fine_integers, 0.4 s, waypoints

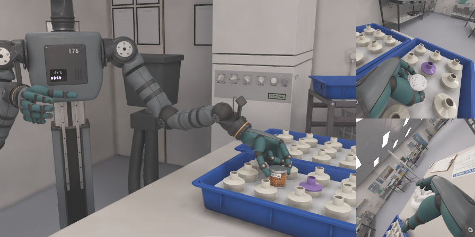R 425 -19 1043, 47 88 -5, 88 -47 2, 96, tips 15 -12 123, 21 106 124, 4 106 125, -13 107 122, -28 104 102. L 535 508 839, 69 -5 -72, -7 -100 0, 27, tips 15 -17 124, 15 -73 125, 6 -45 63, -10 -43 56, -22 -41 51. Camera 1330 -11 1200, -93 29 -23, 30 95 -1
42516,-1915,104275,-15947,-9801,-15415,9600,1493,-1201,12307,2112,10563,12425,394,10631,12533,-1256,10666,12163,-2815,10434,10224,53489,50764,83855,28886,-1068,11695,2705,1534,-1693,12420,1508,-7253,12514,636,-4543,6265,-1004,-4307,5564,-2191,-4135,5055

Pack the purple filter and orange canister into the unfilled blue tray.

42539,-1885,104257,-15936,-9799,-15425,9600,1492,-1200,12307,2112,10562,12425,393,10631,12533,-1256,10666,12164,-2816,10434,10224,53492,50767,84420,28886,-1055,11661,3063,1536,-1376,12419,1542,-7484,12522,638,-4545,6257,-1017,-4333,5551,-2151,-4136,5049
